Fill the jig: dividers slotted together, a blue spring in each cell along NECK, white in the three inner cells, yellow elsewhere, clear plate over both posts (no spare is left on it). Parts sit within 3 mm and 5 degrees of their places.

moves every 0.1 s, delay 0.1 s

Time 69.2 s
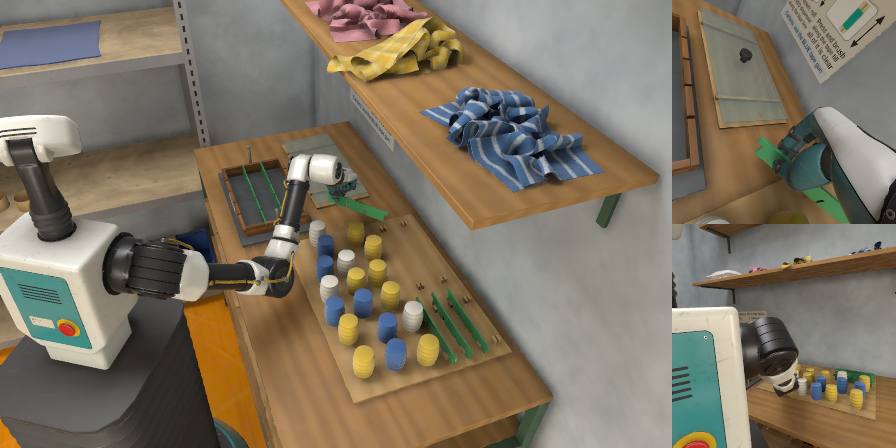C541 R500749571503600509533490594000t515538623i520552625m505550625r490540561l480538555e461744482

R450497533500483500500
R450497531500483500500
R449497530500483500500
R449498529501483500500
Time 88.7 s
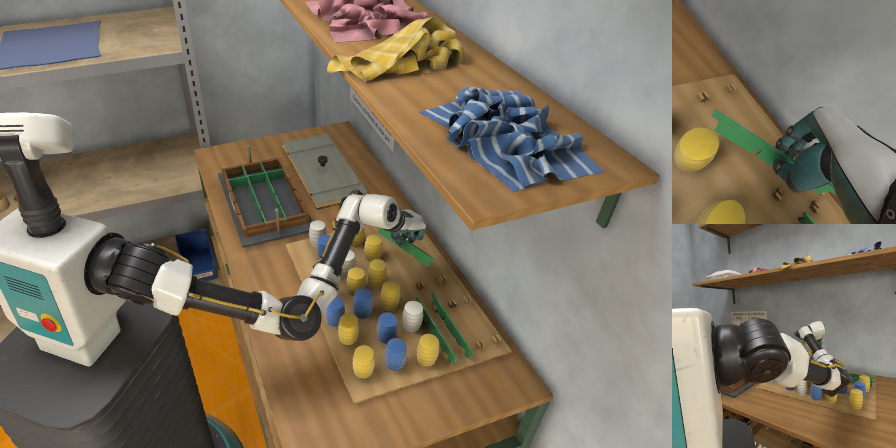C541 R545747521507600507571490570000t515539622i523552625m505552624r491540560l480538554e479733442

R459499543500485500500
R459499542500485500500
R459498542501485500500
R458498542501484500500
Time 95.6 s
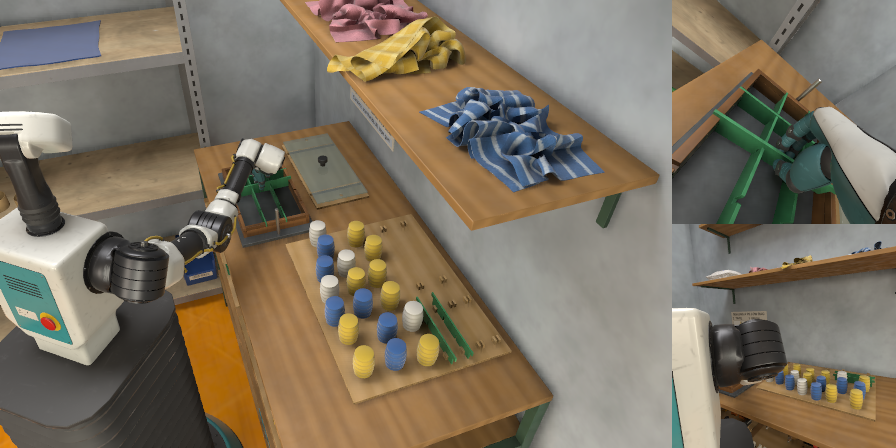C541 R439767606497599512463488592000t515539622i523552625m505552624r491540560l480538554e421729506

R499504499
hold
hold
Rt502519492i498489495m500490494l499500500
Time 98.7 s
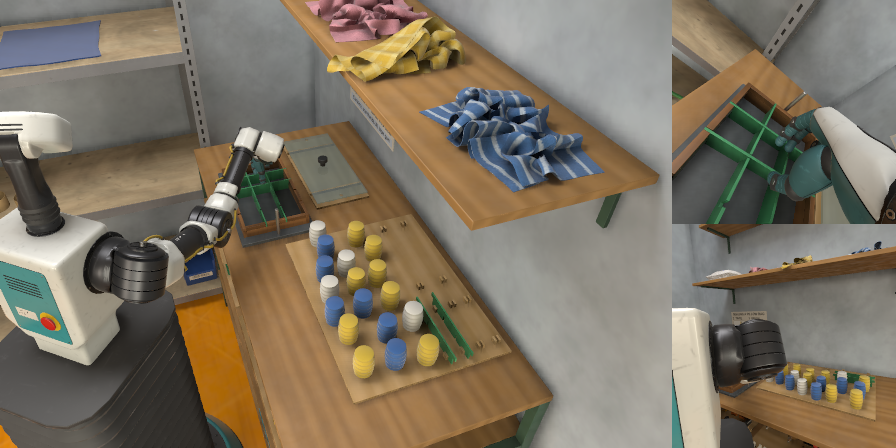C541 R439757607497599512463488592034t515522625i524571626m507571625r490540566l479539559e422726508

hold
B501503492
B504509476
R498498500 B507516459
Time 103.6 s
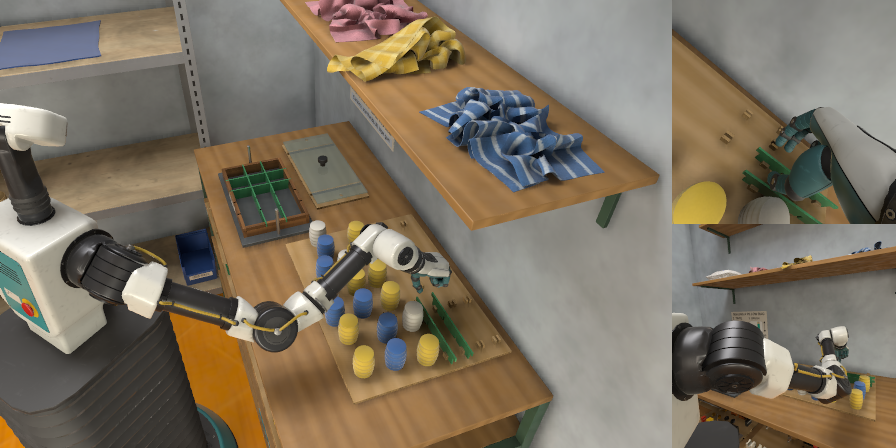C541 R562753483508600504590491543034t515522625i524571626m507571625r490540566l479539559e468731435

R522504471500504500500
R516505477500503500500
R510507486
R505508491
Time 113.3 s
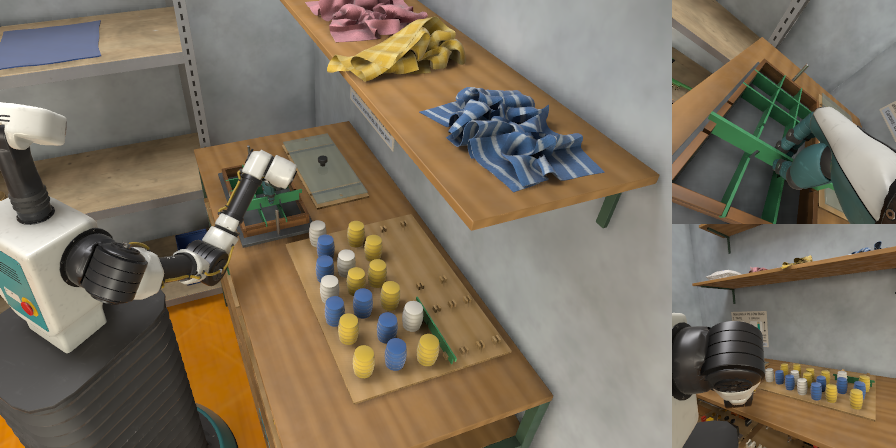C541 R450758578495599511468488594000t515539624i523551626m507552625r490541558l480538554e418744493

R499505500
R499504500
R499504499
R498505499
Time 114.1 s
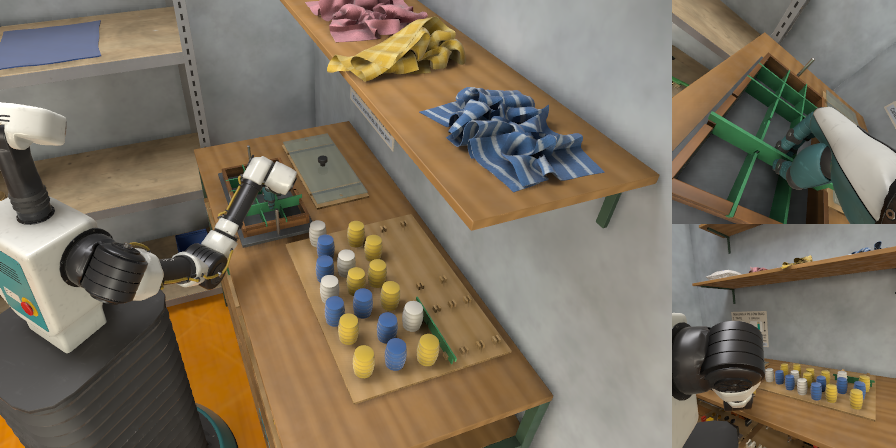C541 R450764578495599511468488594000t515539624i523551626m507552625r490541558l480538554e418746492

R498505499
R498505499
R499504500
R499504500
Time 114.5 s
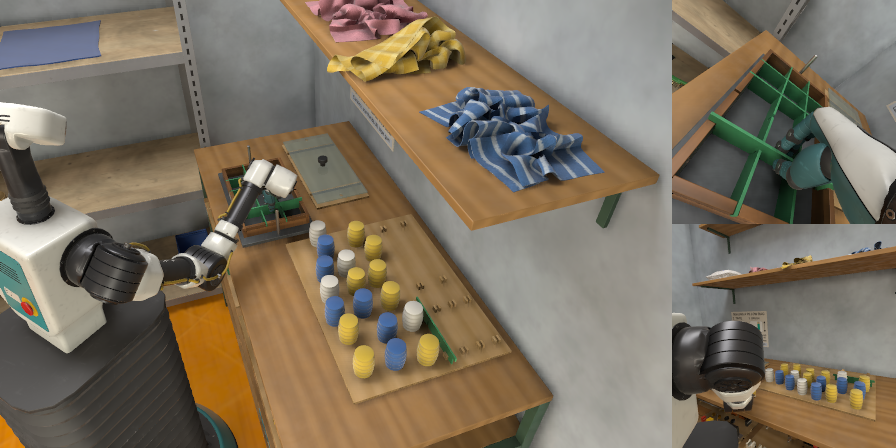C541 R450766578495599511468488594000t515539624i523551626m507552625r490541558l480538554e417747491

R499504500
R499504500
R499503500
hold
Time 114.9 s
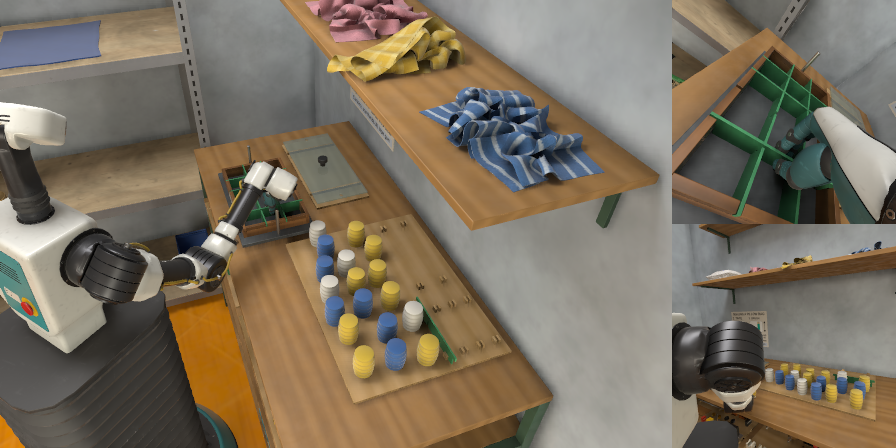C541 R450769578495599511468488594000t515539624i523551626m507552625r490541558l480538554e417747491

hold
Rt504531484i496482492m498486492l500500501
Rt502514495i498492497m499494497l499500500
Rt500499500i500501500m500501500l501500500
Rt500497500i501504500m500503500l501500500
Rt500496500i500505500m500504500l501500500
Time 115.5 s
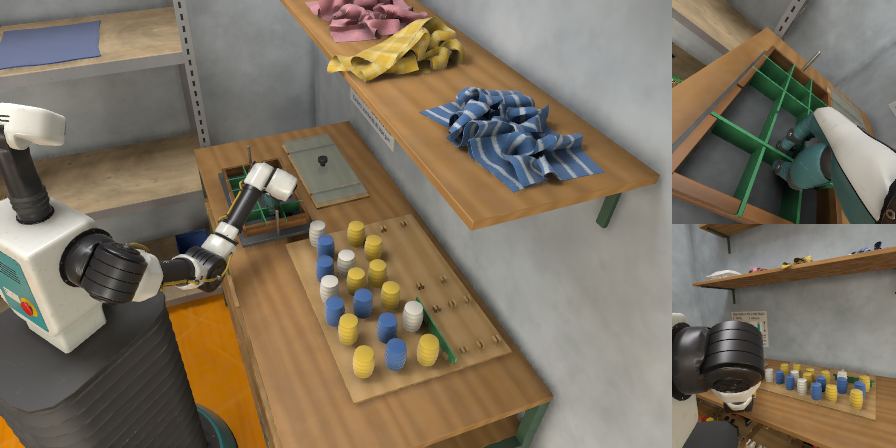C541 R450769578495599511468488594001t515538624i523553626m507554625r490541557l479538554e417747491

R498500499t500486500i501519500m500514500r500499502l500500502
Rt501483500i500519500m500517500r500501504
Rt501488500i500513499m500513500r500499506l500501504
Rt500496500i500504499r500500503
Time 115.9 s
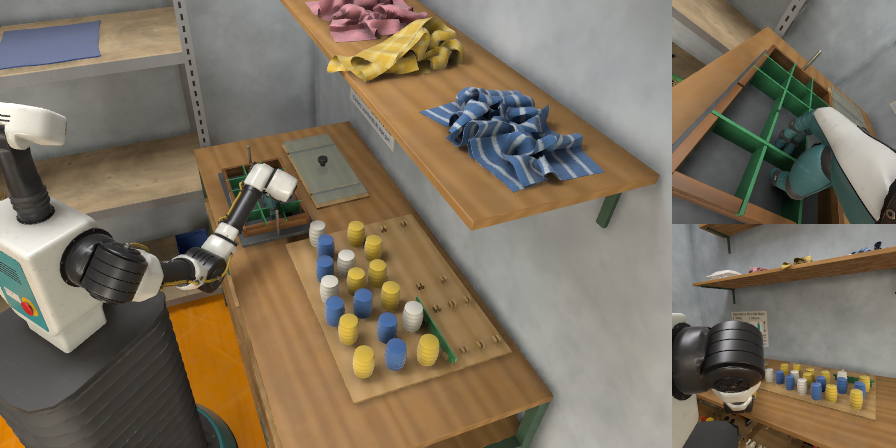C541 R450770578495599511468488594031t515524624i523570626m507568625r491541560l479538556e417748491

R499498500r499500502l500500502
Rr499500502l500500501
R499491500m499500500l500500501
R499481499r500500502
R501470497r500500502l500501501
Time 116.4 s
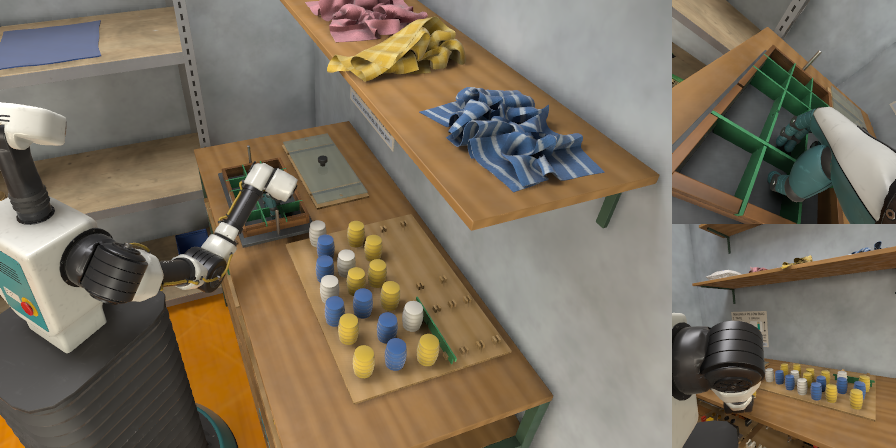C541 R450769578495599511468488594034t515522624i524572625m507571625r490540564l479538558e417747491

R504463494
R515463484500503500500
R526469472500506501500
R536479461500511500500
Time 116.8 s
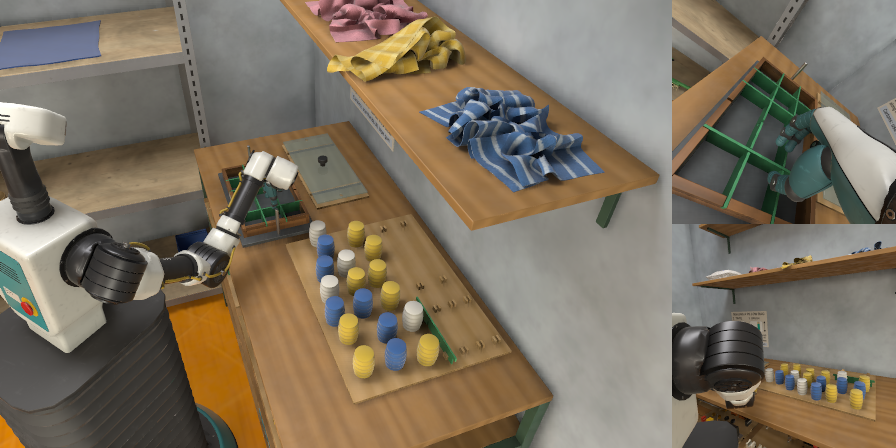C541 R453756575496599511469488594034t515522624i524572625m506571625r490540566l478539559e420745492

R539489457500514500500
R540496456499516500500
R540498457499518500500
R540498457499519500500
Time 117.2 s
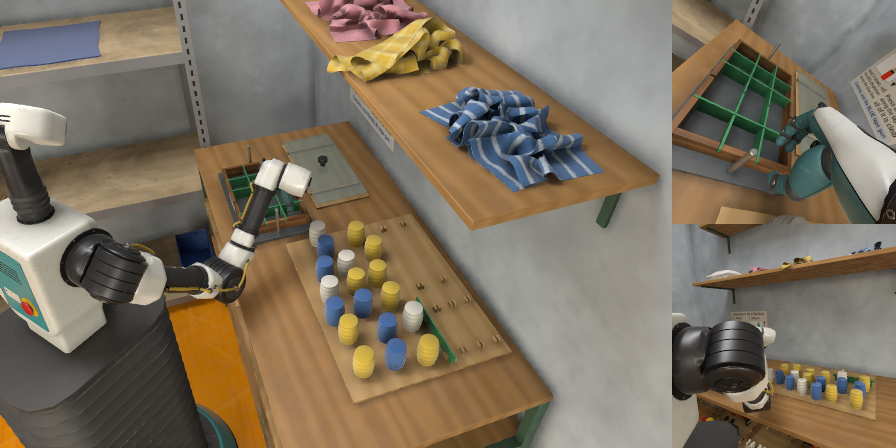C541 R467751561497599512484488598034t515522624i524572625m506571625r490540566l478539559e431749481

R540498456499519500500
R540498456500519500500
R539499457500519500500
R539499457500519500500
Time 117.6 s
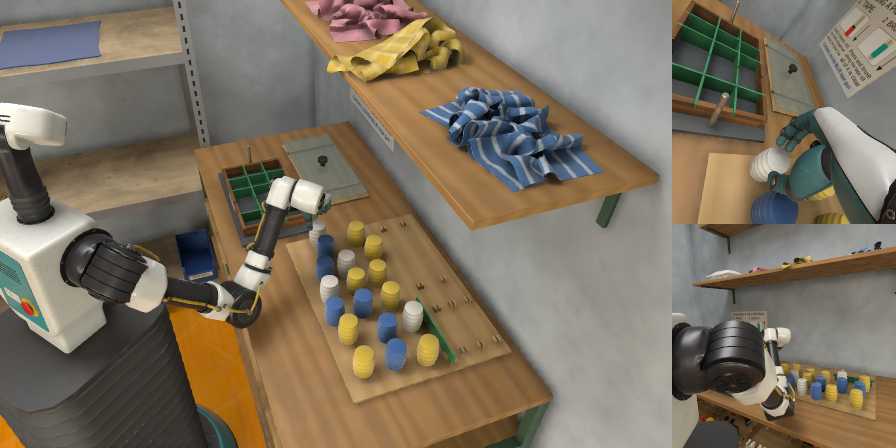C541 R486751542500599512513488599034t515522624i524572625m506571625r490540566l478539559e443752464

R539498457499519500500
R540498457499519500500
R540498457499519500500
R540499457499519500500
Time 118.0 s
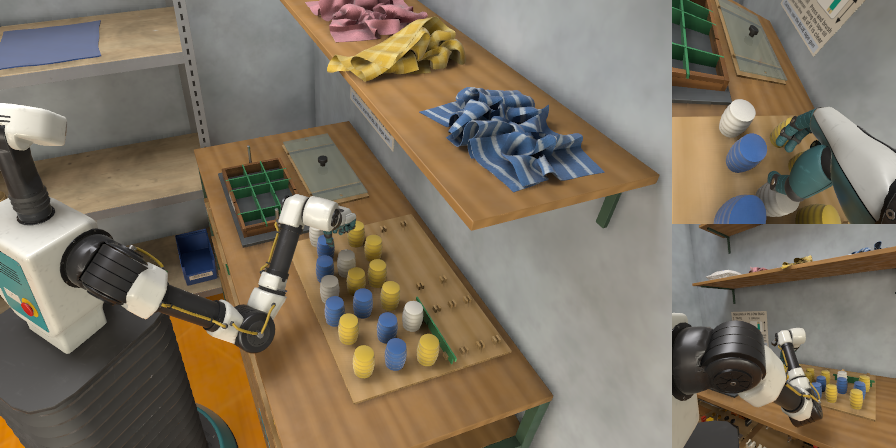C541 R501751527503599511535489593034t515522624i524572625m506571625r490540566l478539559e453750445

R540499457500519500500
R541499457500519499500
R541498456499519499500
R540497457499519499500
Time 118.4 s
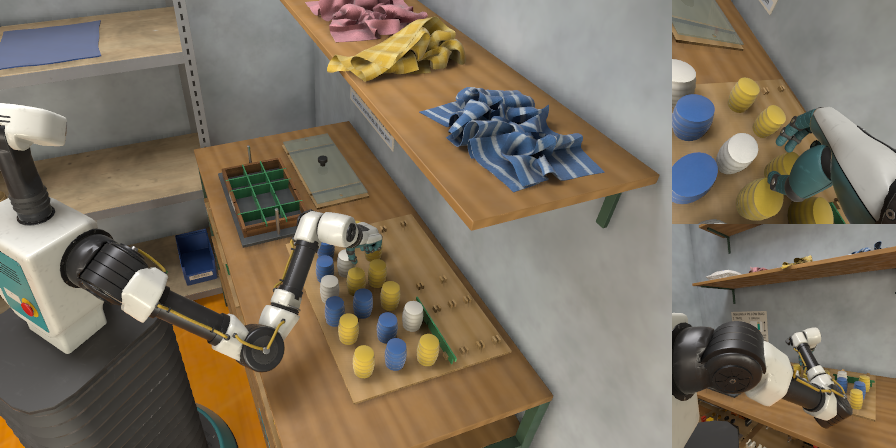C541 R520751508505599509561490579034t515522624i524572625m506571625r490540566l478539559e460742427

R539498457500519500500
R539499457500519500500
R540498457499519500500
R540498457499518499500
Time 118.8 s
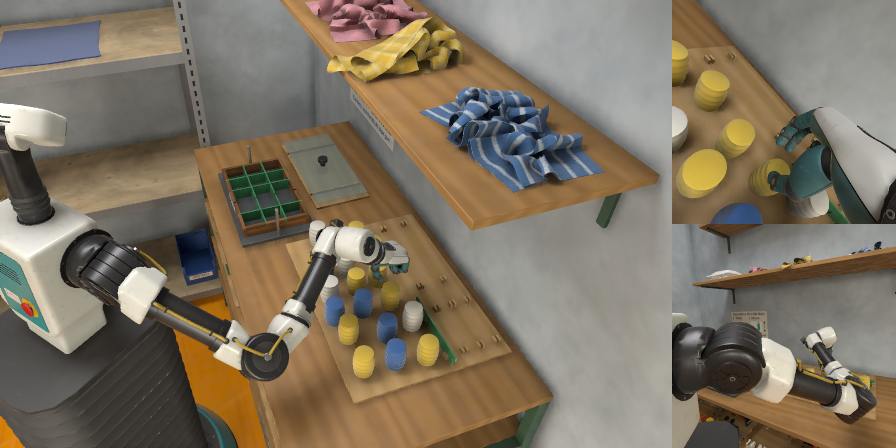C541 R537751491507600507579490560034t515522624i524572625m506571625r490540566l478539559e465733415

R540498458499517499500
R537500460499514499500
R533503464500510500500
R526506470500506500500
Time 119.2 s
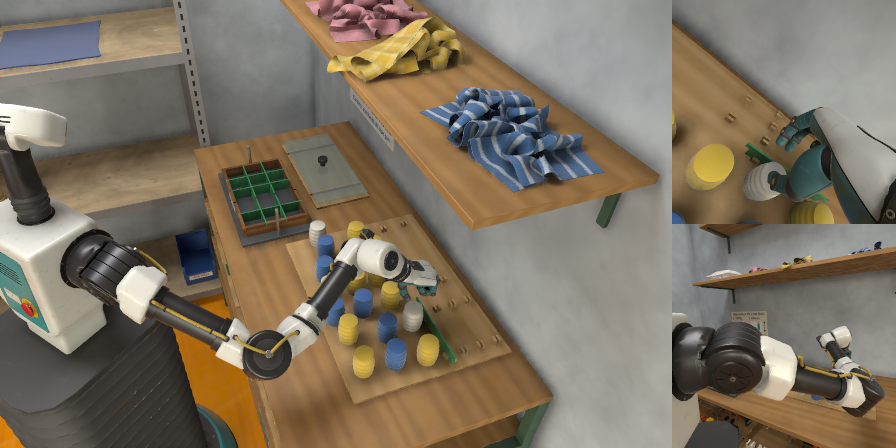C541 R552751477508600504590491542034t515522624i524572625m506571625r490540566l478539559e467728413

R520508477500503499500
R512510485
R506511492
R502508496
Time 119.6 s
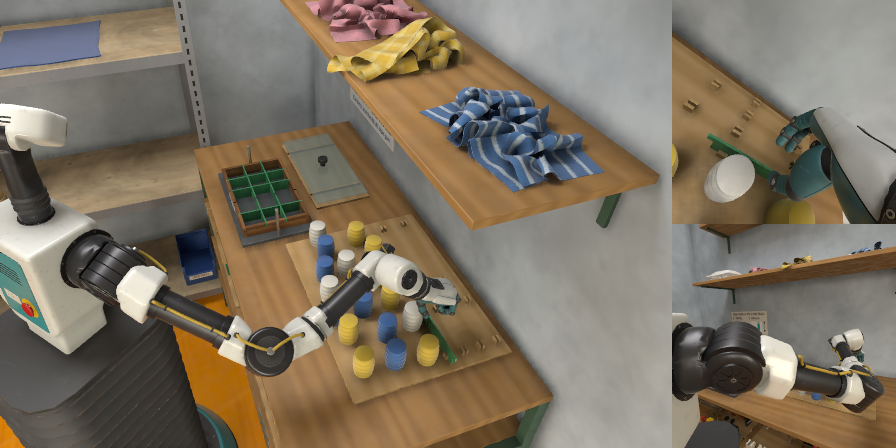C541 R563755465509600504593490535034t515522624i524572625m506571625r490540566l478539559e468727414

hold
hold
hold
hold
R499509500t500503500i500497500m500497500
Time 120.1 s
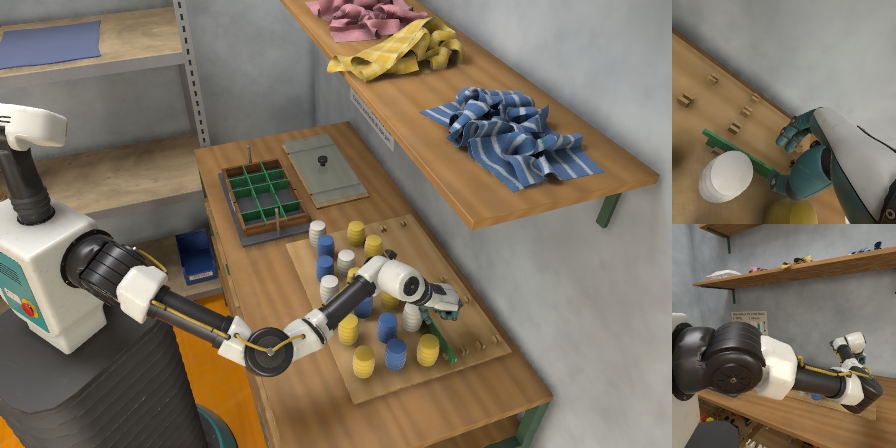C541 R564758464509600504593490535034t515522624i524572625m506571625r490540566l478539559e468727415

R499520500t500504500i500495500m500496500
R499525500t500504500m500496500
R499521499t500504500i500495500m500496500
R499516499t500503500i500495500m500496500
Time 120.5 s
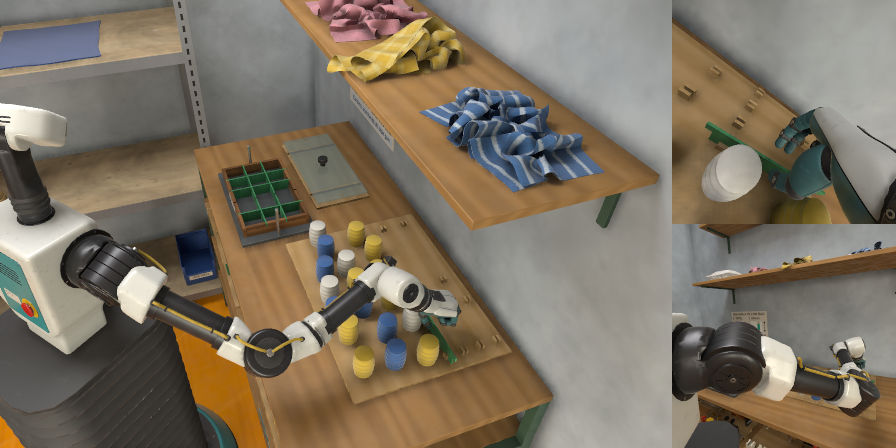C541 R565765464509600504593490535027t515526624i524567625m506568625r490540566l478539559e466730416

R498511499t500503500i500495500m500496500
R498505500t500504500i500495500m500496500
Rt500504500i500495500m500496500
Rt500504500i500495500m500496500
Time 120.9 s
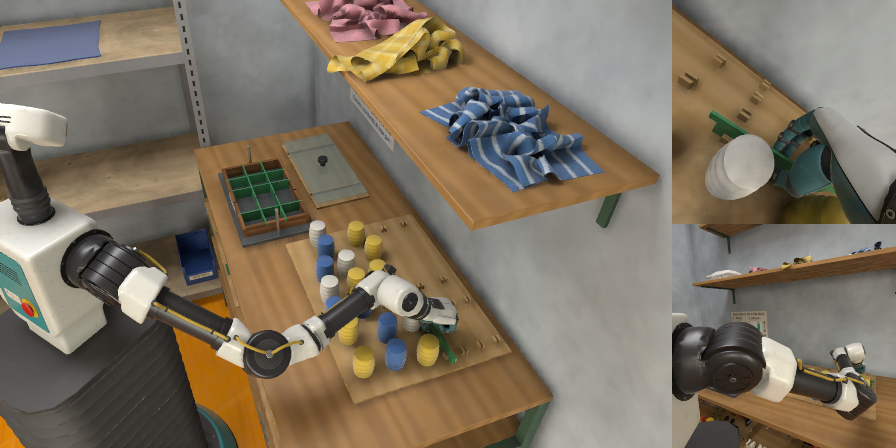C541 R565770464509600504593490535018t515530624i524562625m506563625r490540566l478539559e465733417

Rt500504500i500495500m500496500
Rt500504500i500495500m500496500
Rt500504500i500494500m500496500
Rt500504500i500494500m500496500
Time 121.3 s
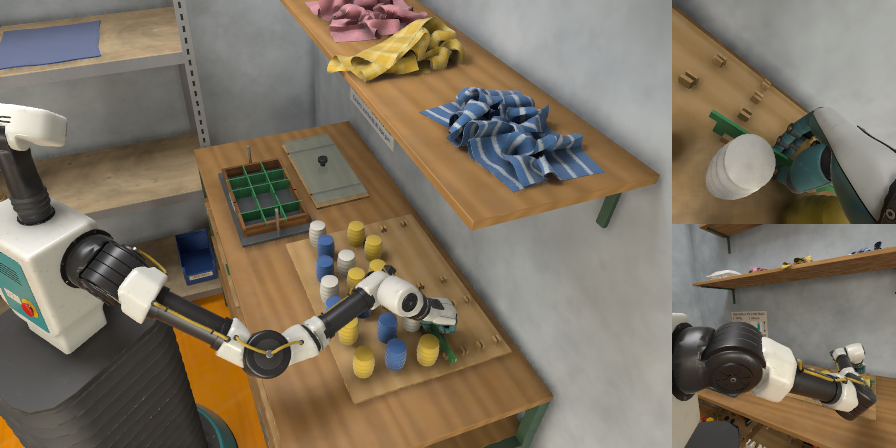C541 R565770464509600504593490535008t515534624i524556626m506558625r490540566l478539559e465733417

Rt500504500m500496500
Rt500499500i500498499m500496500
Rt500501500i499497499m501500500
Rt501516494i497490496m500495497r500500499l501500499
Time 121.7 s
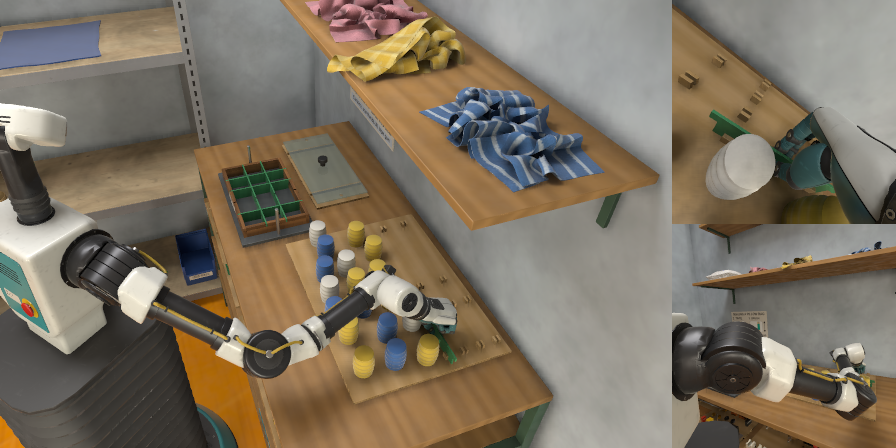C541 R565770464509600504593490535002t515536625i524552626m506554625r490540566l478539559e465733417

Rt504532486i496486494m499489493r500500497l501500497
Rt506540478i494481491m498484490
Rm499487492r500500497
R498498500499500500500r500500497l501500498
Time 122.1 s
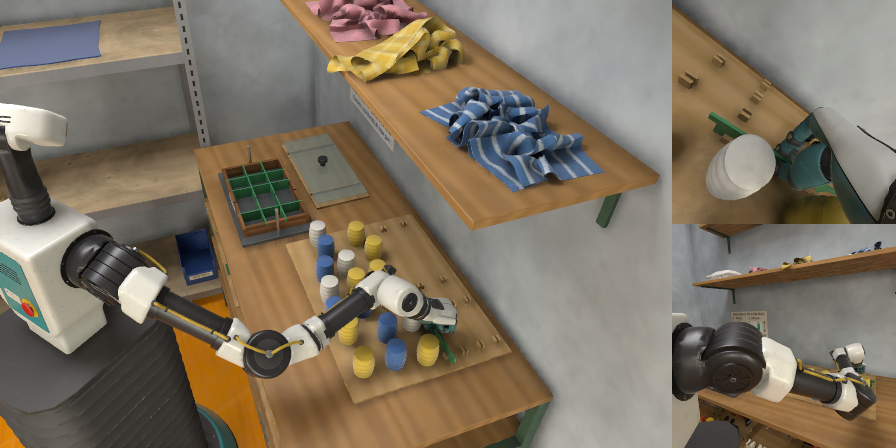C541 R565770464509600504593490535000t515537624i523550625m506550623r490540564l479539558e465733417

Rt505538479l501501498
R498498500500500500500r500500497l500500498
Rl501499499
hold
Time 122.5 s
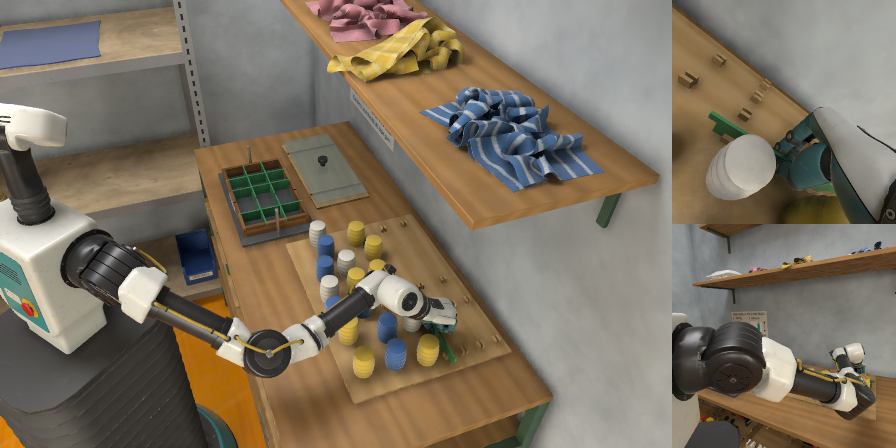C541 R565770464509600503593491535000t515538624i525550626m505551623r490540560l479540555e465733418

hold
Ri493481490
hold
hold
hold
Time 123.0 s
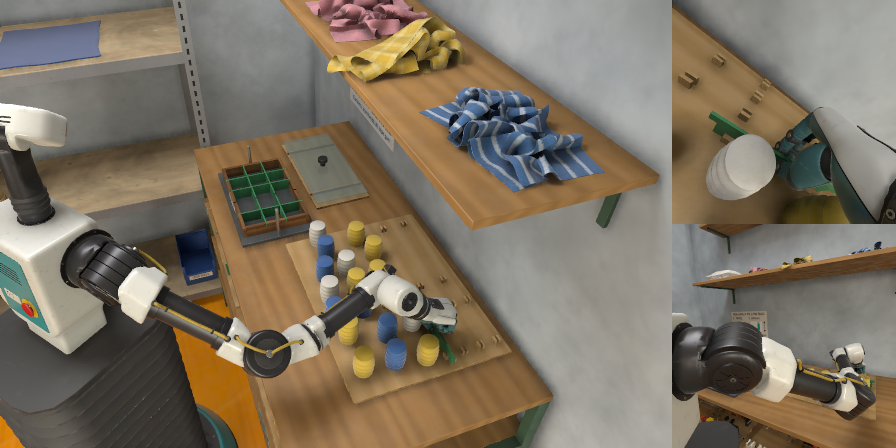C541 R565770464509600503593491535000t515538624i524550626m505551623r490540560l480539554e465733418

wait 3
R498490499
R498482499
R498474500
R498469500
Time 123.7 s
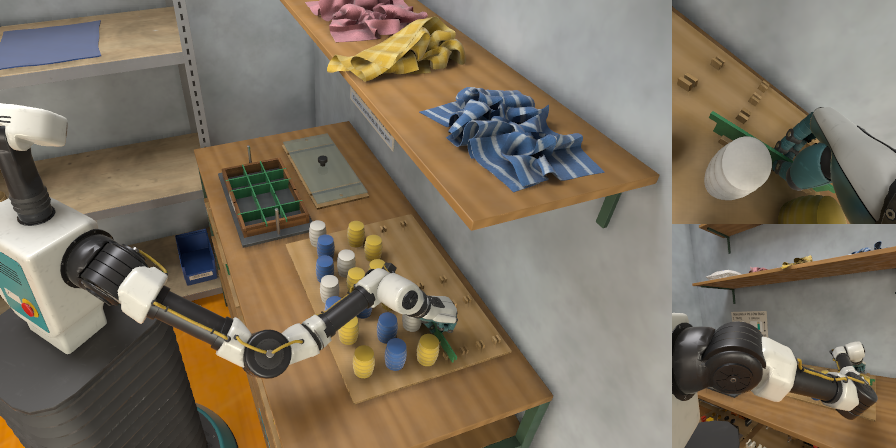C541 R565768464509600503593491535000t515538624i523551626m505551623r490540560l480539554e466732417

R499462500
R499459500
R498462500
R498468500
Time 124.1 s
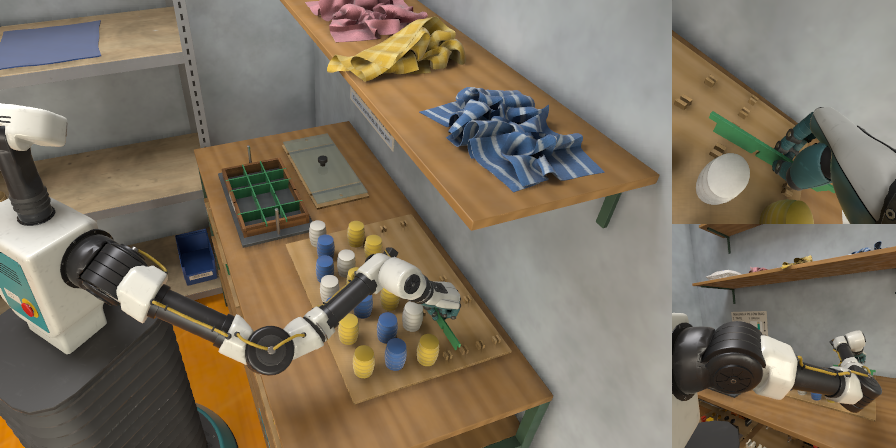C541 R565755464509600503593490535000t515538624i523551626m505551623r490540560l480539554e468727416

R498480499
hold
hold
hold
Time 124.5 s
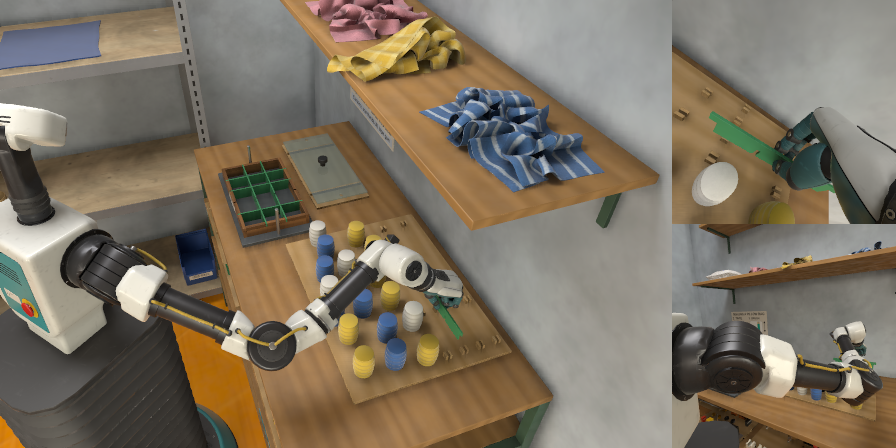C541 R565747464509600503593491535000t515538624i523551626m505551623r490540560l480539554e470724416

B500503499
B500513498
B500526496
B500539494
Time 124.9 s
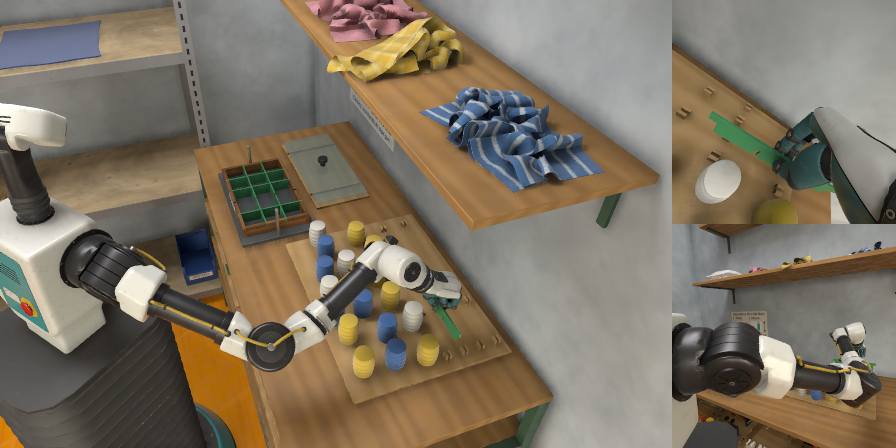C541 R564748464508600504593491535000t515538624i523551626m505551623r490540560l480539554e467724417

B500550492
B500557491
B500561490
B500561490
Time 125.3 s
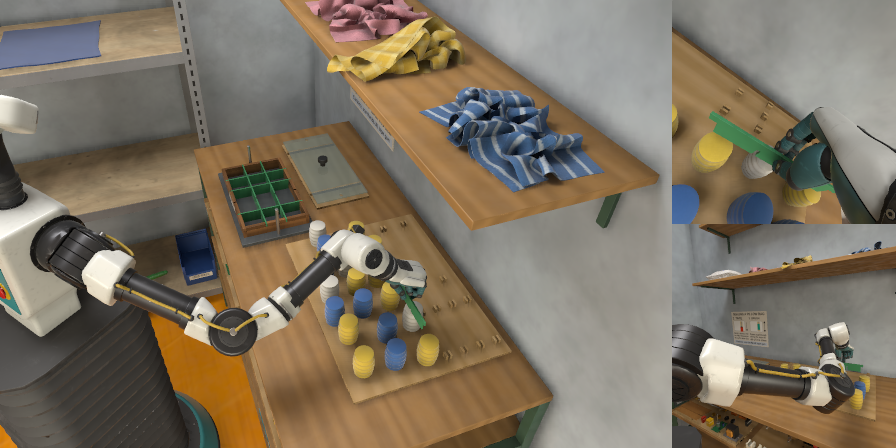C541 R545746471509600503594490533000t515538624i523551626m505551623r490540560l480539554e449723424

B500557491
B500550492
B500541493
B500529495
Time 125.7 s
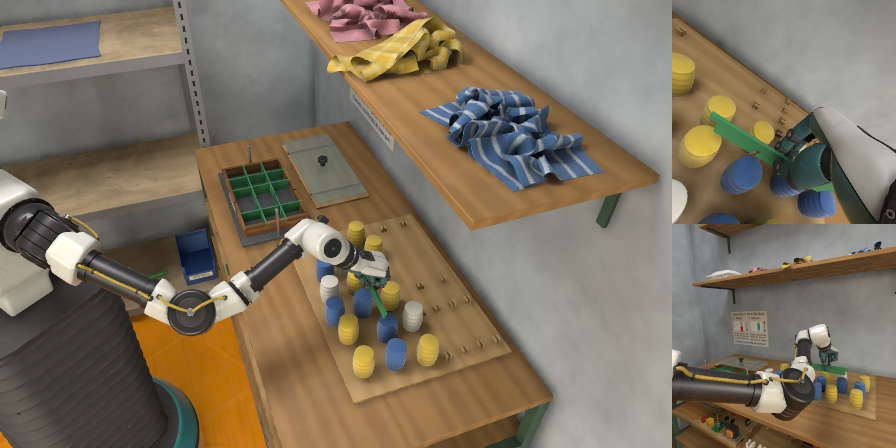C541 R523746479509600503595490530000t515538624i523550626m505551623r490540560l480539554e427724435

B500514498
hold
hold
hold
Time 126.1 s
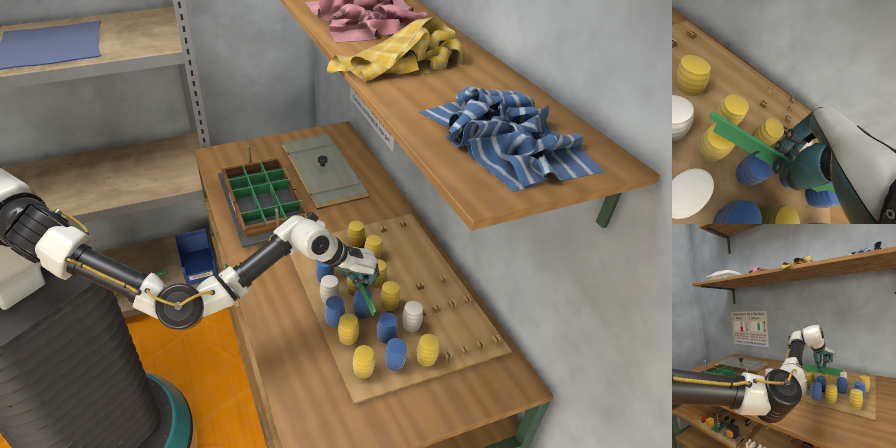C541 R519747481509600503595491529000t515538624i523550626m505551623r490540560l480539554e421724439

hold
hold
hold
hold
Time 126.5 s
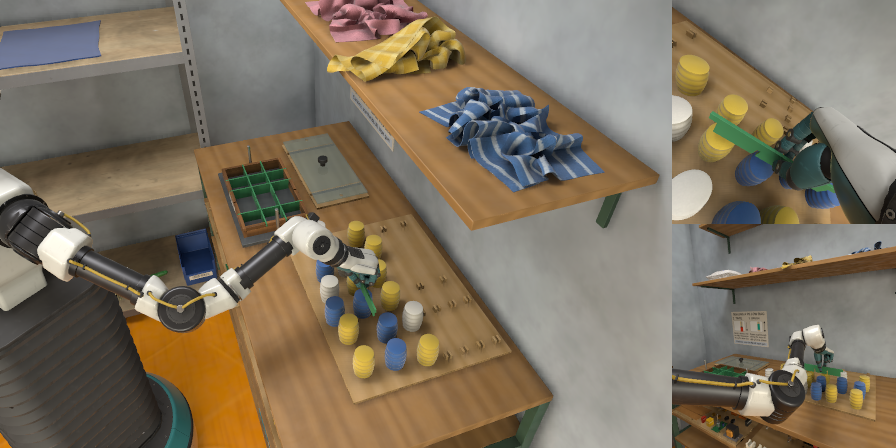C541 R518747481509600503595490529000t515538624i523550626m505551623r490540560l480539554e421724438

hold
hold
hold
R497496501
